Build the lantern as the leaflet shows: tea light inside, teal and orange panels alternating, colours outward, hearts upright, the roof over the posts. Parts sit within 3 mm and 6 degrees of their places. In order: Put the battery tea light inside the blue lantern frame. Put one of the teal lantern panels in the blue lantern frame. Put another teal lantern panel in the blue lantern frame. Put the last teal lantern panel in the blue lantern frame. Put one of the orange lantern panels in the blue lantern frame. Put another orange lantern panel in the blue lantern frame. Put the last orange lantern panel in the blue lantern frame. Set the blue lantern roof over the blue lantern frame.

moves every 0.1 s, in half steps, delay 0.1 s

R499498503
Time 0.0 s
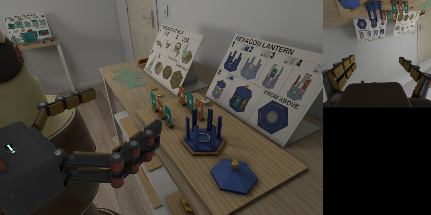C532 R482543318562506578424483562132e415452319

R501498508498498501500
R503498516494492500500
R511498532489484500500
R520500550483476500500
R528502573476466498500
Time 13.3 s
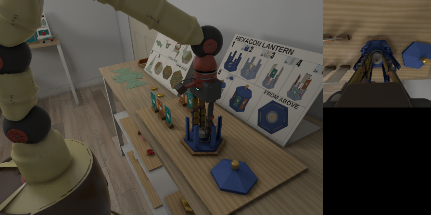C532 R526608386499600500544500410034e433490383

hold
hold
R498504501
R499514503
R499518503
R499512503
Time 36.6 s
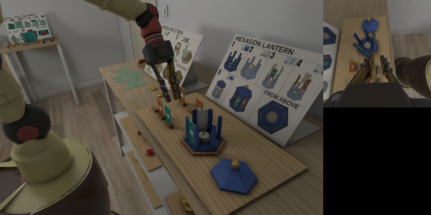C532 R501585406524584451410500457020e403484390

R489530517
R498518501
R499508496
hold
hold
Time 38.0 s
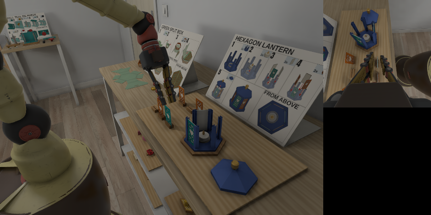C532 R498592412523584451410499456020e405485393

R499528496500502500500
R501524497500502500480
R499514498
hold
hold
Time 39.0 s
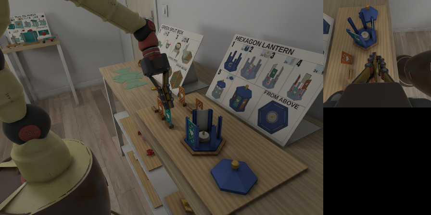C532 R498598411523584451410499457002e407486394

hold
R499494498
R499482498
R499466498500498500500
R497448499500488500500
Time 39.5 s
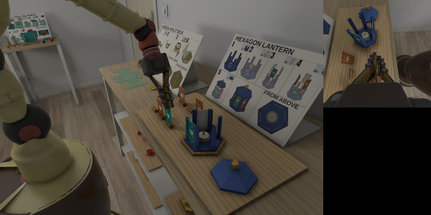C532 R498597411523584451410499457001e407486394

R499434498500476500500
R499416498500458500500
R503404497500444500500
R510404492500432500500
R521418482500430500500
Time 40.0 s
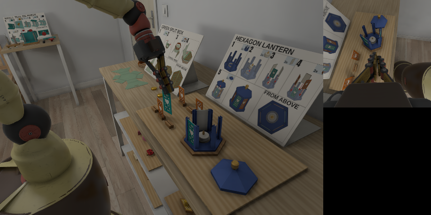C532 R498580412535584459424500434001e394483385

R534440471500428500500
R542460464500428500500
R545478461499434498500
R547488460501440497500
R545494459499446498500
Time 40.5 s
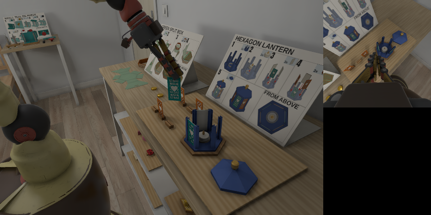C532 R507566405552584487476500403001e377482376

R543496459499448498500
R541498460499450498500
R543498459499450498500
R545498459499448498500
R545500459498446501500
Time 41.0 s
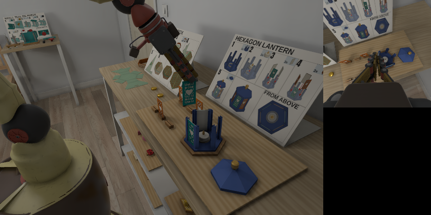C532 R518566396553584512521501402001e381481381

R550498455500440500500
R555498451499434498500
R554504449499432498500
R549510453499438498500
R535516466500456500500
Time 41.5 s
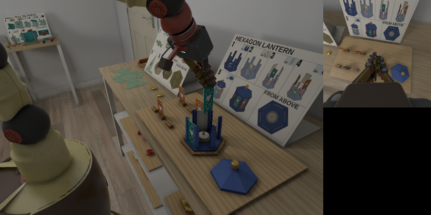C532 R531566385539584537567502426001e404482378

R517520483500476500500
R501518497497490499500
hold
R496500501
hold
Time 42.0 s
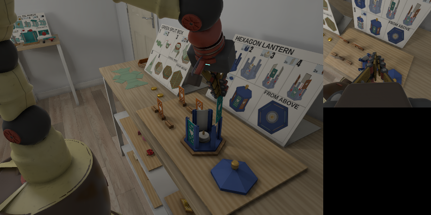C532 R536571380530584545582501443001e417485374

hold
hold
hold
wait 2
R496498501
R495496504
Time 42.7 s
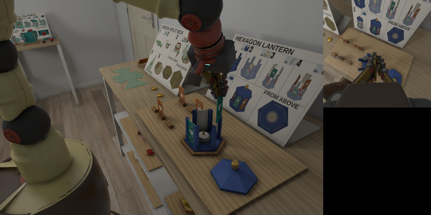C532 R536571380530584545582501442001e417485374

hold
hold
hold
hold
R496500501502500499500
R497504503
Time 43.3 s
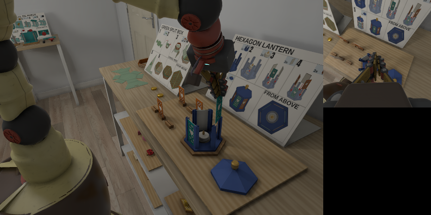C532 R536571380530584545582501442001e417485374

R497510503
R498514501
R498524501
R498534501
R498550501
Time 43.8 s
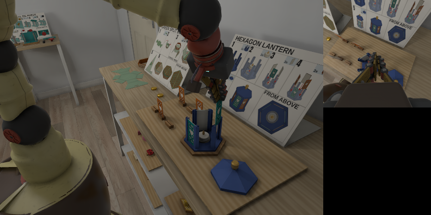C532 R536576381530584545582502442001e418485374

R496560499
R496562499500500500500
R496556499
R498542501
R496528501
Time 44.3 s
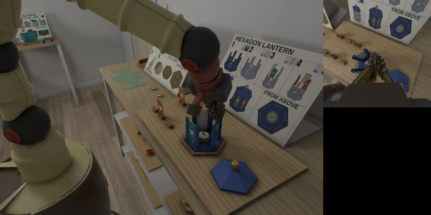C532 R536591381530584546582502443001e422488372

R496514501
R496508501
R498502501
hold
hold
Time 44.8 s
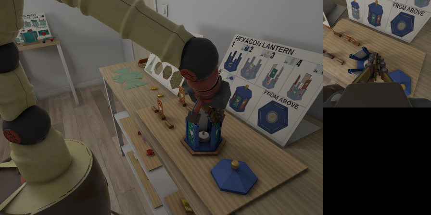C532 R536594381530584545582502443001e424489372

R497498499500500500510
R497498499500500500508
hold
hold
hold
hold
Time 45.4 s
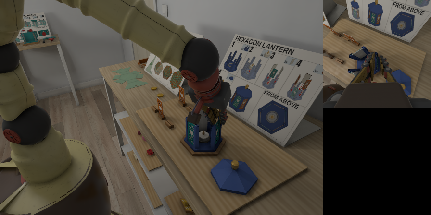C532 R536595381530584546582502443016e424489372

R498488501
R498472501
R489458510500494500506
R471448527500484500500
R448456552500468500500
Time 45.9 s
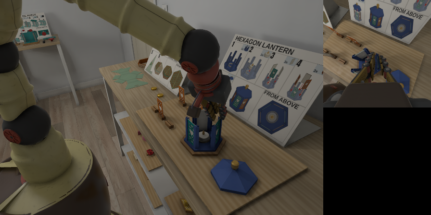C532 R535590382529584546583502445014e423488372

R429474574499454498500
R414492588498444501500
R410496593498440501500
R410496593500440500500
R409496591500440500500
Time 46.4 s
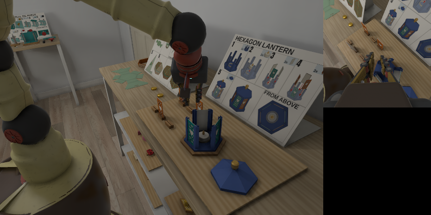C532 R516585401508585553599501483020e416486377

R407496590500440500500
R407496592500440500500
R414504586501444502500
R426516573501452502500
R448526550503464501500
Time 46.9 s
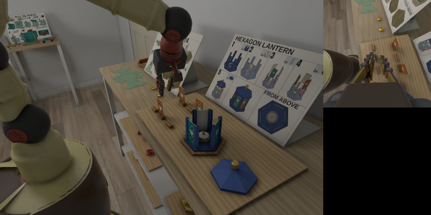C532 R495586423483585550595501532020e411485382

R473532526
R490526508
R496514499500498500500
R497502499
hold
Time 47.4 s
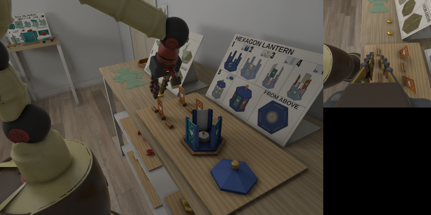C532 R490592428477585548590501543020e413486384

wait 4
R499498498
hold
R499498498
hold
hold
R499508498
R499520496
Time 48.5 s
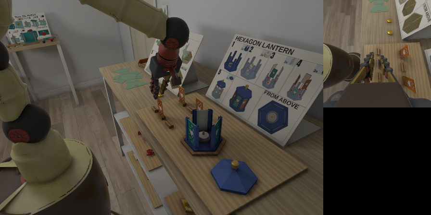C532 R490592428477585547590501543020e413486384

R499528496
R499524498501500502480
R497514499
R497504499
hold
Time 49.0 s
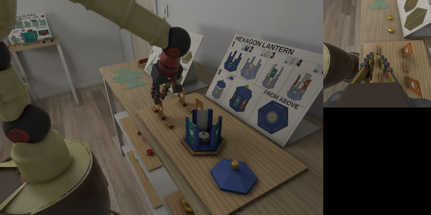C532 R490598427476584548590501543019e416487384

hold
hold
hold
hold
hold
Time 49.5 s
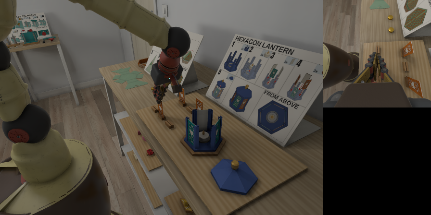C532 R490598427476585548590501543001e416487384

hold
R498496501
R498484501
R497466499
R497444499501508497500
R499426498500516500500
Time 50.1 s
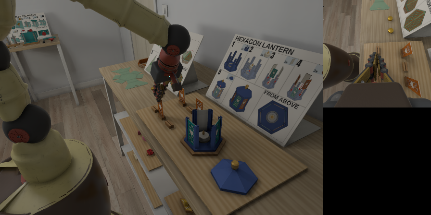C532 R490595427476585548590501543001e415487384

R499404498500528500500
R506390494500540500500
R522394473500554500500
R540412446501562502500
R559448422501566502500
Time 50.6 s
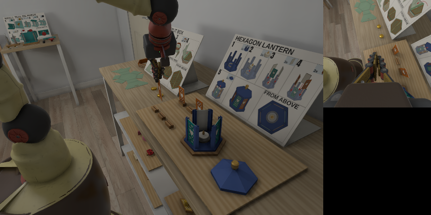C532 R492572425491585552599501516001e399482382

R572478409500564500500
R574496404500562500500
R573500402498560501500
R564506412497554499500
R553510428497546499500
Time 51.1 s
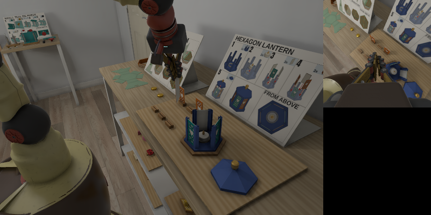C532 R509566404518584550593503463001e396481380

R531520455497530499500
R514524478497514499500
R502518495
R499506498
hold
